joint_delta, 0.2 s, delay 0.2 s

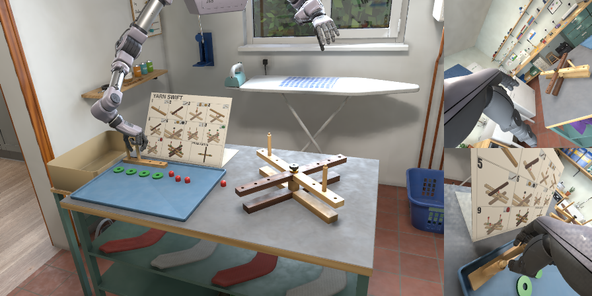R joints -5 42 56 88 -73 -116, 249 -520 80, 0 0 -100, 25 97 0, 30, tips 15 24 124, 22 69 125, 5 69 125, -11 40 66, -27 38 59. L joints -32 61 139 13 -36 27, 419 317 436, 42 2 -91, -80 47 -36, 96, tips 15 12 123, 26 -105 124, 5 -106 125, -16 -106 122, -40 -102 103. Torso joints 730. Base. Camera 1724 -669 691, -86 32 -41, 38 92 -7

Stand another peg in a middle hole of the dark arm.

R498500504498502503493t500505500i500496500m500496500r500500500l500500500 L500501500500500500500 B500500500
